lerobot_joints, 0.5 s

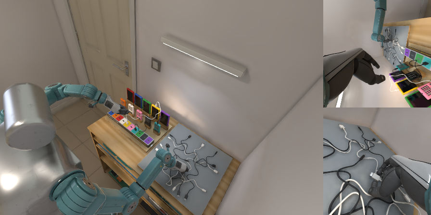R joints 28 12 -2 86 -19 -84 70, 553 -383 815, 16 6 -98, 36 -93 0, 16, tips 17 25 107, 17 68 108, 6 43 74. L joints 74 37 -60 122 57 -57 -37, 505 28 1104, 77 -14 -62, 17 99 -1, 16, tips 15 -25 125, 15 -69 126, 6 -44 74. Torso joints 319. Base. Camera 63 -524 1843, 58 39 -71, 63 -77 9
{"right_j1.pos": 27.8, "right_j2.pos": 12.0, "right_j3.pos": -2.0, "right_j4.pos": 85.6, "right_j5.pos": -18.9, "right_j6.pos": -84.1, "right_j7.pos": 70.2, "right_grip.pos": 16, "right_thumb_x.pos": 17.3, "right_thumb_y.pos": 25.2, "right_thumb_z.pos": 106.5, "right_index_x.pos": 17.4, "right_index_y.pos": 68.1, "right_index_z.pos": 107.8, "right_middle_x.pos": 6.5, "right_middle_y.pos": 43.4, "right_middle_z.pos": 74.4, "left_j1.pos": 73.9, "left_j2.pos": 37.4, "left_j3.pos": -59.9, "left_j4.pos": 122.2, "left_j5.pos": 56.5, "left_j6.pos": -57.2, "left_j7.pos": -36.8, "left_grip.pos": 16, "left_thumb_x.pos": 14.9, "left_thumb_y.pos": -25.5, "left_thumb_z.pos": 124.9, "left_index_x.pos": 15.4, "left_index_y.pos": -68.7, "left_index_z.pos": 125.6, "left_middle_x.pos": 5.8, "left_middle_y.pos": -43.5, "left_middle_z.pos": 73.9, "t1.pos": 319.2, "forward.pos": 0.0, "left.pos": 0.0, "turn_left.pos": 0.0}

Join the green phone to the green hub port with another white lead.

{"right_j1.pos": 27.7, "right_j2.pos": 11.9, "right_j3.pos": -2.0, "right_j4.pos": 85.1, "right_j5.pos": -19.1, "right_j6.pos": -83.5, "right_j7.pos": 70.5, "right_grip.pos": 17, "right_thumb_x.pos": 17.3, "right_thumb_y.pos": 25.0, "right_thumb_z.pos": 106.7, "right_index_x.pos": 17.6, "right_index_y.pos": 68.8, "right_index_z.pos": 107.5, "right_middle_x.pos": 6.5, "right_middle_y.pos": 43.4, "right_middle_z.pos": 74.5, "left_j1.pos": 73.9, "left_j2.pos": 37.4, "left_j3.pos": -59.9, "left_j4.pos": 122.2, "left_j5.pos": 56.5, "left_j6.pos": -57.2, "left_j7.pos": -36.8, "left_grip.pos": 17, "left_thumb_x.pos": 15.0, "left_thumb_y.pos": -25.2, "left_thumb_z.pos": 124.9, "left_index_x.pos": 14.7, "left_index_y.pos": -69.2, "left_index_z.pos": 125.6, "left_middle_x.pos": 5.7, "left_middle_y.pos": -43.5, "left_middle_z.pos": 73.8, "t1.pos": 319.2, "forward.pos": -0.1, "left.pos": -0.1, "turn_left.pos": 0.0}
